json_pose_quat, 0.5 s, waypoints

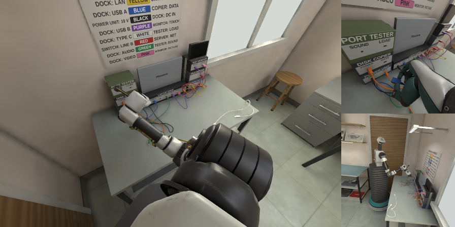R 492 -405 944, 42 10 -90, 19 -98 -2, 5, tips 18 33 107, 18 60 109, 7 45 62, -10 42 56, -22 42 51. Base. Head -56 48. Camera 40 -70 1496, 36 -55 -75, -83 -56 1
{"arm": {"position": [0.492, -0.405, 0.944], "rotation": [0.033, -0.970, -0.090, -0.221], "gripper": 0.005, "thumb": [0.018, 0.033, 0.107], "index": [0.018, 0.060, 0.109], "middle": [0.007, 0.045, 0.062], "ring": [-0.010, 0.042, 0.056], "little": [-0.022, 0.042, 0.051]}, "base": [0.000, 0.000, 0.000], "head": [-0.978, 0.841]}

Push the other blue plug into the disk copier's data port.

{"arm": {"position": [0.537, -0.439, 0.924], "rotation": [-0.052, -0.958, 0.145, -0.242], "gripper": 0.000, "thumb": [0.020, 0.053, 0.094], "index": [0.022, 0.040, 0.095], "middle": [0.007, 0.045, 0.063], "ring": [-0.011, 0.043, 0.055], "little": [-0.021, 0.041, 0.052]}}
